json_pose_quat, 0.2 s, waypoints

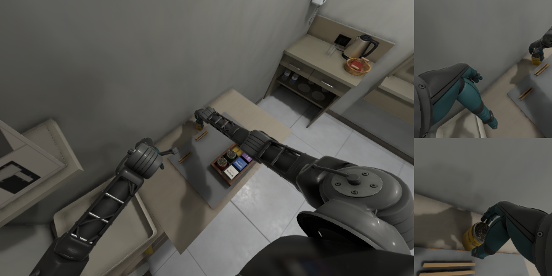R 666 -413 75, 0 0 -100, 94 -34 0, 71, tips 15 3 124, 24 89 126, 6 90 126, -10 40 66. L 517 -50 356, 0 0 -100, -98 18 0, 96, tips 15 12 123, 21 -106 124, 4 -106 125, -13 -107 122. Base. Camera 207 -45 928, 34 -33 -88, -69 -72 0
{"right": {"position": [0.666, -0.413, 0.075], "rotation": [0.001, 0.820, 0.572, 0.001], "gripper": 0.071, "thumb": [0.015, 0.003, 0.124], "index": [0.024, 0.089, 0.126], "middle": [0.006, 0.090, 0.126], "ring": [-0.010, 0.040, 0.066]}, "left": {"position": [0.517, -0.050, 0.356], "rotation": [0.000, -0.642, 0.767, 0.001], "gripper": 0.096, "thumb": [0.015, 0.012, 0.123], "index": [0.021, -0.106, 0.124], "middle": [0.004, -0.106, 0.125], "ring": [-0.013, -0.107, 0.122]}, "base": [0.000, 0.000, 0.000]}

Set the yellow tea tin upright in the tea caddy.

{"right": {"position": [0.666, -0.414, 0.068], "rotation": [0.002, 0.820, 0.573, 0.001]}, "left": {"position": [0.517, -0.050, 0.357]}}
